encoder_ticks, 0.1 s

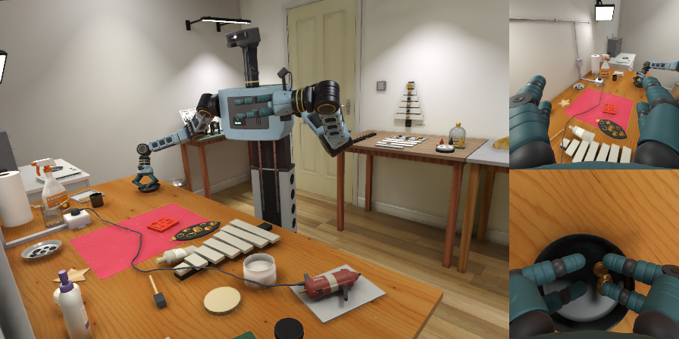R joints -46 41 53 72 85 -75 1, 181 -637 12, 35 20 -91, 50 -87 1, 16, tips 19 -16 109, 19 16 109, -19 16 109, -19 -16 109. L joints 49 40 -5 80 -57 90 -143, 529 226 481, 13 -99 -7, -99 -12 -3, 112, tips 19 66 131, 19 -66 131, -19 -66 131, -19 66 131. Torso joints 755. Base. Camera 1319 653 568, -84 -45 -29, -45 89 -7
1526,2514,2649,2867,3016,1199,2062,16,19,-16,109,19,16,109,-19,16,109,-19,-16,109,2609,2508,1989,2954,1400,3067,417,112,19,66,131,19,-66,131,-19,-66,131,-19,66,131,755,0,0,2048

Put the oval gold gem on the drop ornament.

1496,2486,2666,2896,3023,1200,2055,16,19,-16,109,19,16,109,-19,18,110,-19,-16,109,2609,2508,1989,2954,1399,3067,417,112,19,66,131,19,-66,131,-19,-66,131,-19,66,131,755,0,0,2048
